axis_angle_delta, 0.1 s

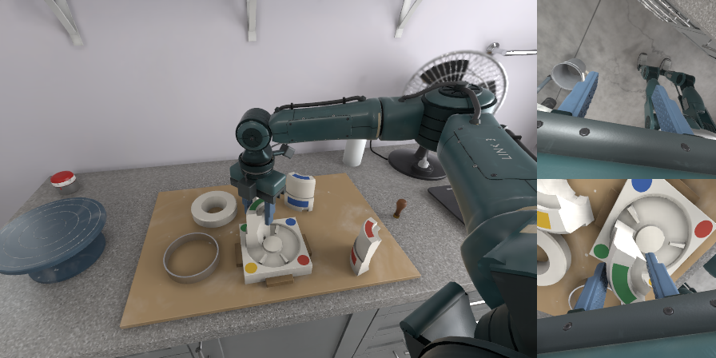R 466 -226 120, 0 0 -100, -91 -42 0, 47. L 329 370 281, -1 0 -100, 0 -100 0, 69. Base. Camera 105 -44 517, 70 -40 -59, -50 -87 0

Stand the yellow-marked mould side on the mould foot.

right position: 0.4 -0.1 3.3; rotation: 0.01 -0.02 1.00 2.3; gripper: 5.0
left position: 0.0 0.0 0.0; rotation: -0.76 -0.35 -0.55 0.1
base: 0.0 0.0 0.0
